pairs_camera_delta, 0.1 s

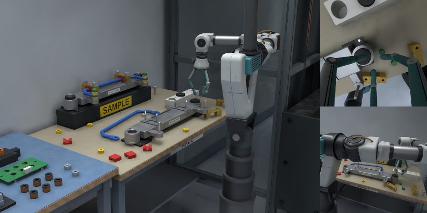R 227 -73 2487, 0 95 32, 100 0 1, 43, tips 0 -28 199, 24 14 199, -24 14 199. Base. Camera 1648, 0 -95 -32

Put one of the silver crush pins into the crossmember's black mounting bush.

position x=+57 y=-10 z=+30 rotation rx=+0.1 ry=+0.1 rz=-0.1 grip=-38 thumb thumb_x=+0 thumb_y=+21 thumb_z=-6 index index_x=-26 index_y=-15 index_z=-9 middle middle_x=+26 middle_y=-15 middle_z=-9 | base forward=+0 left=+0 turn_left=+0.0
